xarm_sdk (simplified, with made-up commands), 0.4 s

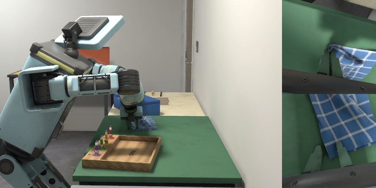R 397 166 17, 5 50 -86, 100 1 6, 34. L 370 403 22, -1 -35 -94, 100 0 -1, 2. Base. Camera 506 -1806 557, -3 98 -18, 100 3 0
right.set_servo_cartesian([397.3, 165.8, 17.0, 175.9, -30.1, 92.7])
right.set_gripper_position(260)
left.set_servo_cartesian([369.6, 403.3, 21.5, -179.4, 20.3, 90.2])
left.set_gripper_position(19)
base.move(0.0, 0.0, 0.0)

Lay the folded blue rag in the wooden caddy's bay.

right.set_servo_cartesian([398.7, 165.7, 14.7, 175.8, -30.3, 92.8])
right.set_gripper_position(223)
left.set_servo_cartesian([369.6, 403.3, 21.9, -179.4, 20.2, 90.2])
left.set_gripper_position(0)
